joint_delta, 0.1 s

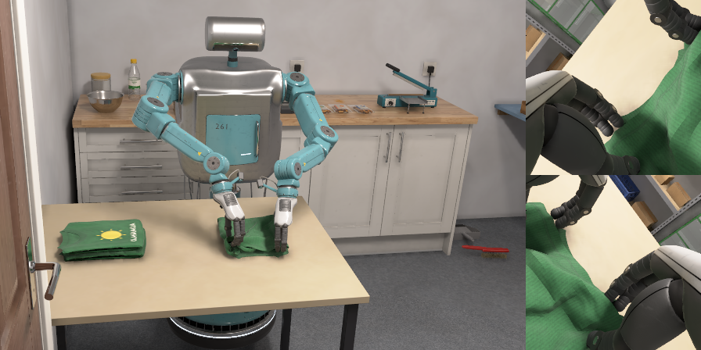R joints 98 17 -115 70 69 -41 53, 636 -80 47, -6 -1 -100, 96 28 -6, 36, tips 15 21 124, 21 72 125, 4 72 125. L joints 73 10 -69 57 42 -61 35, 656 60 30, -7 2 -100, -97 23 7, 36, tips 15 -21 125, 21 -72 126, 4 -73 126. Torso joints 275. Base. Camera 2236 -378 856, -91 22 -35, 21 98 5

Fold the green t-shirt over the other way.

R500501500500500500500492t500504500i500495500m500495500 L532444513378560475422489t500494500i500506500m500506500
